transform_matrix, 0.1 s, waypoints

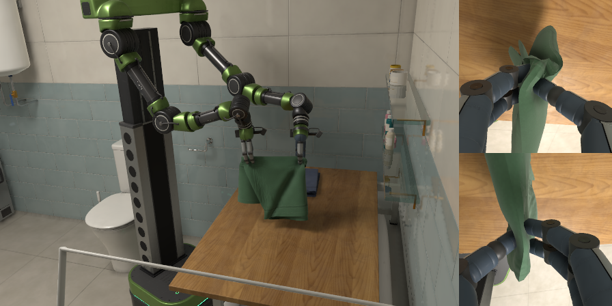R 604 -28 294, 21 -12 -97, 48 -85 21, 4, tips 0 -24 143, 12 -3 145, -12 -3 145. L 775 84 290, 6 -11 -99, 50 -86 12, 0, tips 0 5 141, 12 -7 147, -12 -11 144. Base. Camera 1564 -1208 909, -63 69 -35, 75 66 -5
right matrix: 0.850 0.484 0.209 0.604 0.513 -0.850 -0.117 -0.028 0.121 0.206 -0.971 0.294; gripper: 0.004; thumb: 0.000 -0.024 0.143; index: 0.012 -0.003 0.145; middle: -0.012 -0.003 0.145
left matrix: 0.864 0.500 0.060 0.775 0.504 -0.857 -0.109 0.084 -0.004 0.124 -0.992 0.290; gripper: 0.000; thumb: 0.000 0.005 0.141; index: 0.012 -0.007 0.147; middle: -0.012 -0.011 0.144
base: 0.000 0.000 0.000

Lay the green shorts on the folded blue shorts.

right matrix: 0.850 0.484 0.208 0.604 0.514 -0.849 -0.125 -0.027 0.116 0.213 -0.970 0.294; gripper: 0.000; thumb: 0.000 -0.001 0.134; index: 0.012 -0.021 0.134; middle: -0.012 -0.020 0.135
left matrix: 0.864 0.500 0.061 0.776 0.503 -0.857 -0.111 0.085 -0.003 0.126 -0.992 0.291; thumb: 0.000 -0.013 0.131; index: 0.012 0.017 0.134; middle: -0.012 0.001 0.138
base: -0.004 0.008 -0.005
